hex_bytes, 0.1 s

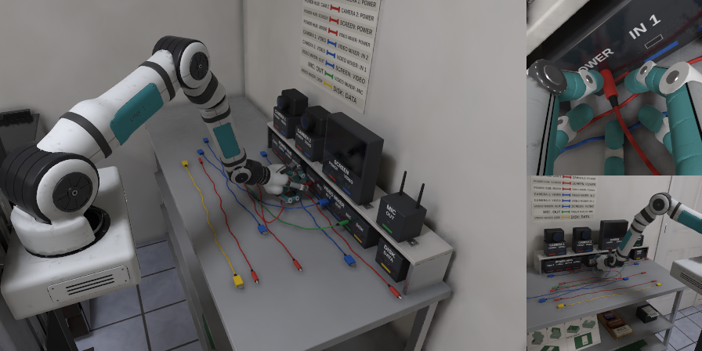R 121 714 1070, 78 49 39, -45 87 -19, 42, tips 0 -28 147, 27 -9 146, 18 25 146, -16 22 146, -27 -9 147. Base. Camera 755, 0 53 85, 100 0 0

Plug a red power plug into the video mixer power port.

7FC7D17918008008009E18007CF80082A7EE7FF82082F7FF7E58238007D67F4800800800800
